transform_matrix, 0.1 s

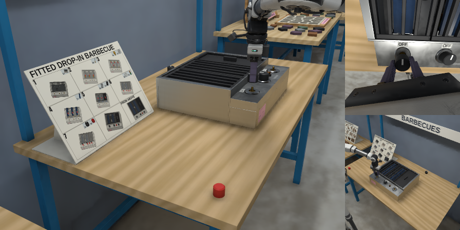R 627 -22 159, 0 0 -100, 24 -97 0, 36. Base. Camera 312 1115 543, 45 -79 -42, -87 -49 -2
matrix: 0.971 0.239 0.003 0.627 0.239 -0.971 -0.004 -0.022 0.002 0.005 -1.000 0.159; gripper: 0.036
base: 0.000 0.000 0.000

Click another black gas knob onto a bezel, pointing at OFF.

matrix: 0.971 0.239 0.003 0.627 0.239 -0.971 -0.004 -0.022 0.002 0.004 -1.000 0.151; gripper: 0.027
